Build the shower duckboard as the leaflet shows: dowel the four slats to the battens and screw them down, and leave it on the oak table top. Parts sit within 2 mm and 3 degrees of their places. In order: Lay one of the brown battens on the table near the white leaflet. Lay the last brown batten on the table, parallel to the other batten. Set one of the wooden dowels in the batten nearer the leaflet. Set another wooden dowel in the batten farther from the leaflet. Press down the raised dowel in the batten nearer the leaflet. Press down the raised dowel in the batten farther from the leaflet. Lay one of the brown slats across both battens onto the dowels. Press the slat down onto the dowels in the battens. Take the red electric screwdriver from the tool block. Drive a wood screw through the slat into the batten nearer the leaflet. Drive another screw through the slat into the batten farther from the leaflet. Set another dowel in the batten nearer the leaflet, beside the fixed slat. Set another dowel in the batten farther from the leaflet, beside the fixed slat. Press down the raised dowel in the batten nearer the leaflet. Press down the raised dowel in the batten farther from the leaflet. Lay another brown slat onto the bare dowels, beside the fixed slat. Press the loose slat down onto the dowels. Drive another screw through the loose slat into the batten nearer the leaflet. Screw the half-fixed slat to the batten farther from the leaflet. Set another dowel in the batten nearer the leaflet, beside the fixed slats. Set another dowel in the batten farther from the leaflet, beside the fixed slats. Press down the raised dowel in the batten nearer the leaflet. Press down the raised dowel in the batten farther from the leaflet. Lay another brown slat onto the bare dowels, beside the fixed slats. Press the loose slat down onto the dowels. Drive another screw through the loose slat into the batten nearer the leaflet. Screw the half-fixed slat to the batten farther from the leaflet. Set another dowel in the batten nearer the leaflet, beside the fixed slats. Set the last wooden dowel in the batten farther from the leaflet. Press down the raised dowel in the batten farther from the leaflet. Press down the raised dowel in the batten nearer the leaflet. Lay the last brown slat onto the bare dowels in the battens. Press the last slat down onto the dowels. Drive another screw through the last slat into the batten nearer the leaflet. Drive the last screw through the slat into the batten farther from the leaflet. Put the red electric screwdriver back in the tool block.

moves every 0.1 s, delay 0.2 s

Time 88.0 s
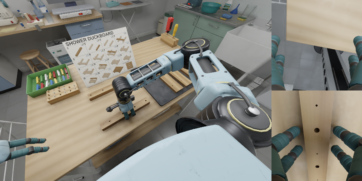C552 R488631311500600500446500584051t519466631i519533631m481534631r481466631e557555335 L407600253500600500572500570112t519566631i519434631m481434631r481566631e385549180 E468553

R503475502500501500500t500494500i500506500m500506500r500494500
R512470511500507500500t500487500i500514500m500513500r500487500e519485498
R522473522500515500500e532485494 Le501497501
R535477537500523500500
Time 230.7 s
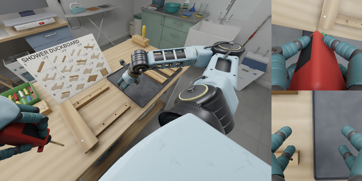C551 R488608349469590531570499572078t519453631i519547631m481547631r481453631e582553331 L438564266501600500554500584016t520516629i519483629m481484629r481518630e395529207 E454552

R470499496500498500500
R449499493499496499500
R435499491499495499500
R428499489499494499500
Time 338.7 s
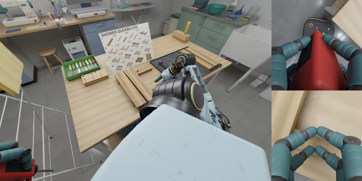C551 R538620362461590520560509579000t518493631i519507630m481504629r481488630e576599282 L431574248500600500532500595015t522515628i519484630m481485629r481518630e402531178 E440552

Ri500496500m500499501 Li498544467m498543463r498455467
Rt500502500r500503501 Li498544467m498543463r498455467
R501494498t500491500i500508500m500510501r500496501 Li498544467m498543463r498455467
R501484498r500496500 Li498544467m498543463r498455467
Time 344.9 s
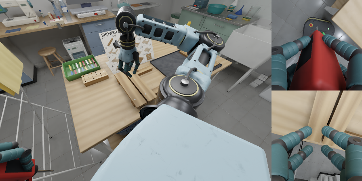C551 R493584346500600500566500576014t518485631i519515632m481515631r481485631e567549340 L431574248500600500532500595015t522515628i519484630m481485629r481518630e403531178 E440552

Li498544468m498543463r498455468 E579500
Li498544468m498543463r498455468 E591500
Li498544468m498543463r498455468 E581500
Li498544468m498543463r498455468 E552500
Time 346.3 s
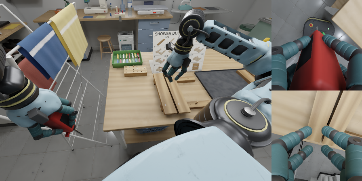C551 R544584338500600500592500539014t518485631i519515632m481515631r481485631e608549300 L445574277500600500570500571015t522515628i519484630m481485629r481518630e389531225 E466552

L455498468i498544468m498543463r498455468
L449498463i498544468m498543463r498455468
L447498462i498544468m498543463r498455468
L448499462i498544468m498543463r498455468
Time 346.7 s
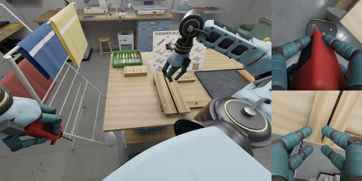C551 R544584338500600500592500539014t518485631i519515632m481515631r481485631e608549300 L435574270500600500570500571015t522515628i519484630m481485629r481518630e384534214 E466552

L450499464i498544468m498543463r498455468
L457498469i498544468m498543463r498455468
L464498474i498544468m498543463r498455468
L474499481i498544468m498543463r498455468
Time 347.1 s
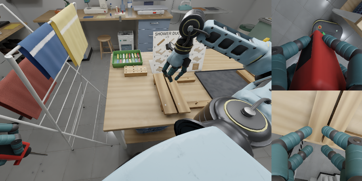C551 R544584338500600500592500539014t518485631i519515632m481515631r481485631e608549301 L415574256501600500570499571015t522515628i519484630m481485629r481518630e383542188 E466552

L482499487i498544468m498543463r498455468
L491499492i498544468m498543463r498455468
Li498544468m498543463r498455468
L500498498i498544468m498543463r498455468
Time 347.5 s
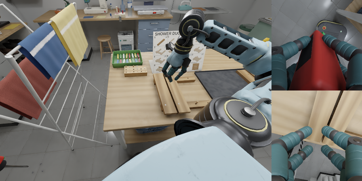C551 R544584338500600500592500539014t518485631i519515632m481515631r481485631e608549301 L406574250500600500570500571015t522515628i519484630m481485629r481518630e385545181 E466552

Li498544468m498543463r498455468
Li498544468m498543463r498455468
Li498544468m498543463r498455468 B500499499
Li498544468m498543463r498455468 B498492495
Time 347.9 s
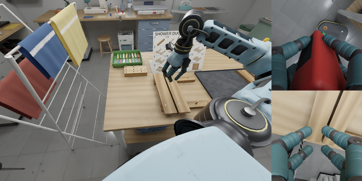C551 R544584338500600500592500539014t518485631i519515632m481515631r481485631e608549301 L405574249500600500570500571015t522515628i519484630m481485629r481518630e385545180 E466552

Li498544468m498543463r498455468 B494480489
Li498544468m498543463r498455468 B491467481
Li498544468m498543463r498455468 B488457474
Li498544468m498543463r498455468 B485449470
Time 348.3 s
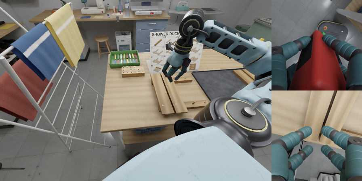C551 R545583338501600500592499539014t518485631i519515632m481515631r481485631e611549301 L406574249501600500570500571015t522515628i519484630m481485629r481518630e387545182 E466552

Li498544468m498543463r498455468 B483445468
L500499498i498544468m498543463r498455468 B483444467
Li498544468m498543463r498455468 B485447468
Li498544468m498543463r498455468 B487454472
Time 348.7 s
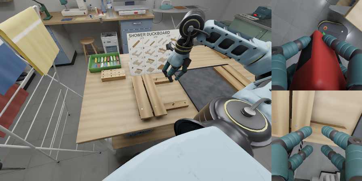C551 R544584338500600500592500539014t518485631i519515632m481515631r481485631e604549300 L405573249500600499570501571015t522515628i519484630m481485629r481518630e382545177 E466552

Li498544468m498543463r498455468 B489463478
Li498544468m498543463r498455468 B492474484
Li498544468m498543463r498455468 B497487492
Li498544468m498543463r498455468 B499492492
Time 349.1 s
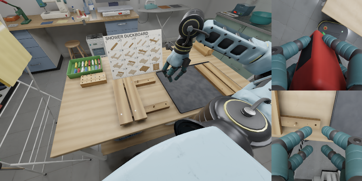C551 R544584338500600500592501539014t518485631i519515632m481515631r481485631e604549300 L404573249500600499570501571015t522515628i519484630m481485629r481518630e382545178 E466552

Li498544468m498543463r498455468 B500484480
Li498544468m498543463r498455468 B499471462
L509496504500500501500i498544468m498543463r498455468 B498459448
Li498544468m498543463r498455468 B497452440
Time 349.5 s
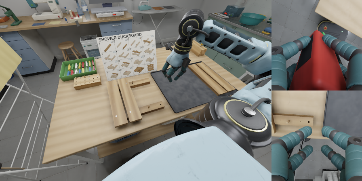C551 R545583339501600500592499539014t518485631i519515632m481515631r481485631e608549304 L406575250501600500570499571015t522515628i519484630m481485629r481518630e387545180 E466552

Li498544468m498543463r498455468 B497450438
Li498544468m498543463r498455468 B497454442
Li498544468m498543463r498455468 B498463453
Li498544468m498543463r498455468 B499476469
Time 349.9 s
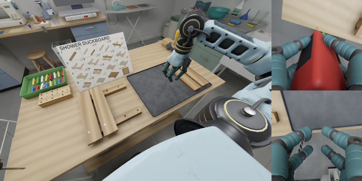C551 R544584338499600499592501539014t518485631i519515632m481515631r481485631e603549299 L405573249499600499570501571015t522515628i519484630m481485629r481518630e382545175 E466552

Li498544468m498543463r498455468 B499490486
Li498544468m498543463r498455468
Li498544468m498543463r498455468
Li498544468m498543463r498455468
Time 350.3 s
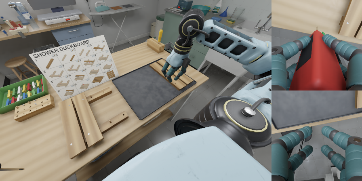C551 R543584338500600500592500539014t518485631i519515632m481515631r481485631e607549301 L404574249500600500570500572015t522515628i519484630m481485629r481518630e384545179 E466552

Li498544468m498543463r498455468
Li498544468m498543463r498455468
Li498544468m498543463r498455468
Li498544468m498543463r498455468
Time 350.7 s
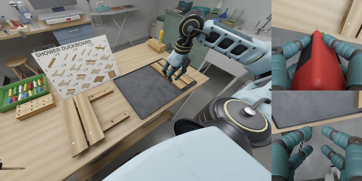C551 R544584338500600500592500539014t518485631i519515632m481515631r481485631e608549301 L405574249500600500570500572015t522515628i519484630m481485629r481518630e385545180 E466552

Li498544468m498543463r498455468
Li498544468m498543463r498455468
Li498544468m498543463r498455468
Li498544468m498543463r498455468
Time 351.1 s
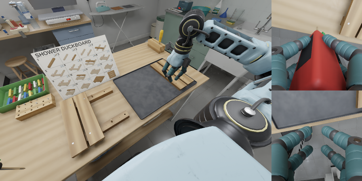C551 R544584338500600500592500539014t518485631i519515632m481515631r481485631e608549301 L405574249500600500570500572015t522515628i519484630m481485629r481518630e385545180 E466552

Li498544468m498543463r498455468
R493502500501499501500t500489500i500511500m500511500r500489500 Li498544468m498543463r498455468
R480506501502498501500t500477500i500523500m500523500r500477500 Li498544468m498543463r498455468
R462511504503496502500t500470500i500530500m500530500r500470500 Li498544468m498543463r498455468
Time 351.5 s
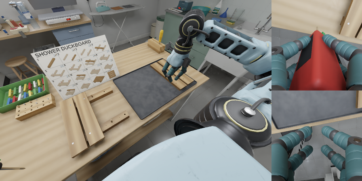C551 R544584338500600500592500539015t518485631i519516632m481516631r481485631e608549301 L405574249500600500570500572015t522515628i519484630m481485629r481518630e385545180 E466552

R447516506505495503500t500479499i500522499 Li498544468m498543463r498455468
R437519508506493504500 Li498544468m498543463r498455468
R431521508507493505500 Li498544468m498543463r498455468
R429521508507492506500 Li498544468m498543463r498455468
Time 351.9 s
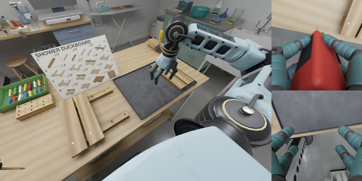C551 R530588340498600504590500544073t518455631i519544632m481544632r481457631e602550309 L405574249500600500570500572015t522515628i519484630m481485629r481518630e385545180 E466552

R429522508507493506500 Li498544468m498543463r498455468
R429522508507492506500e447510534 Li498544468m498543463r498455468
R429522508508492506500 Li498544468m498543463r498455468
R429521508508492506500 Li498544468m498543463r498455468
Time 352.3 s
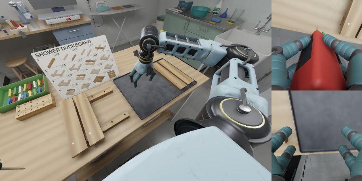C551 R505596343492599510586501552077t518453631i519547631m481547631r481454631e587553324 L405574249500600500570500572015t522515628i519484630m481485629r481518630e385545180 E466552

R430521508508493506500 Li498544468m498543463r498455468
R430521508508493506500 Li498544468m498543463r498455468
R430521508508493506500 Li498544468m498543463r498455468
R430522508507492506500 Li498544467m498543462r498455468
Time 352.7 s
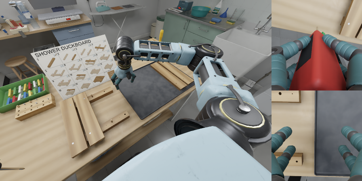C551 R477604347485597518580501560077t518453631i519547631m481547631r481454631e562558335 L405573249500600500570500572015t522515628i519484630m481485629r481518630e385545180 E466552

R431521508507492506500 Li498544467m498543462r498455468
R436519508507493506500 Li498544468m498543463r498455468
R444517507507494505500 Li498543468m498543463r498455468
R456513506506495504500 Li498544467m498543462r498455468
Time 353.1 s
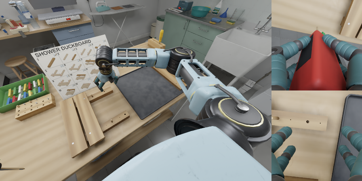C551 R455611350479595522575501566077t518453631i519547631m481547631r481453631e546561336 L405573249500600500570500572015t522515628i519484630m481485629r481518630e385545180 E466552

R469509505505496503500 Li498544467m498543462r498455468
R482505503 Li498544467m498543462r498455468
R492502502502499502500 Li498543467m498543462r498455468
Li498543467m498543462r498455468
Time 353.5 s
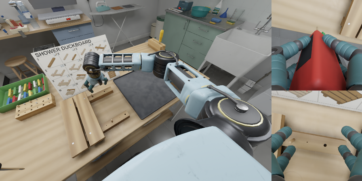C551 R439616352474593527571500571077t518453631i519547631m481547631r481453631e531563333 L405574249500600500570500572015t522515628i519484630m481485629r481518630e386545180 E466552

Li498543467m498543462r498455468
Li498544467m498543462r498455468
Li498544467m498543462r498455468
Li498543467m498543462r498455468
Li498543467m498543462r498455468
R503499500 Li498543467m498543462r498455468
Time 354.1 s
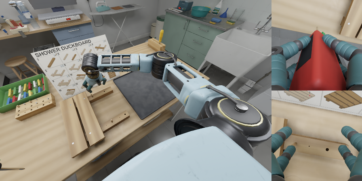C551 R438616352473592527570500571077t518453631i519547631m481547631r481453631e530564333 L405574249500600500570500572015t522515628i519484630m481485629r481518630e385545180 E466552

Li498544467m498543462r498455468
Li498544467m498543462r498455468
Li498543467m498543462r498455468
R501499500 Li498543467m498543462r498455468
Li498543467m498543462r498455468
R501500500 Li498544468m498543462r498455468
R501505500500500501500 Li498544468m498543462r498455468
R501511500 Li498544467m498543462r498455468
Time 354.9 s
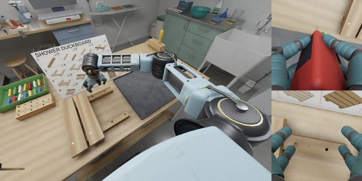C551 R438616352473592527570500571077t518453631i519547631m481547631r481453631e530564333 L405574249500600500570500572015t522515628i519484630m481485629r481518630e385545180 E466552

R501513500 Li498544467m498543462r498455468
R501513500 Li498543467m498543462r498455468
R501512500 Li498543467m498543462r498455468
R501513500 Li498543468m498543462r498455468
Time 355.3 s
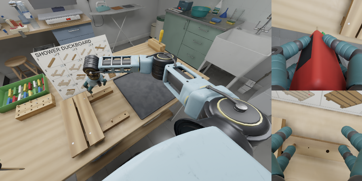C551 R438619353472592527570500571077t518453631i519547631m481547631r481453631e530565333 L405574249500600500570500572015t522515628i519484630m481485629r481518630e385545180 E466552

R501515501 Li498543468m498543462r498455468
R500517501r500499501 Li498544467m498543462r498455468
R500519501 Li498544467m498543462r498455468
R499521501 Li498543467m498543462r498455468
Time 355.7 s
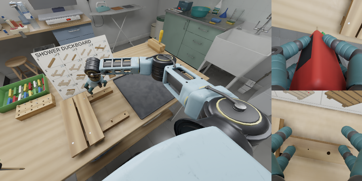C551 R437622353471592526570502571077t518453631i519547631m481547631r481453630e530567333 L405574249500600500570500572015t522515628i519484630m481485629r481518630e385545181 E466552

R499522501 Li498543467m498543462r498455468
R499523501r500499502 Li498543468m498543462r498455468
R499522501 Li498543468m498543462r498455468
Rr500498503 Li498544468m498544462r498455468
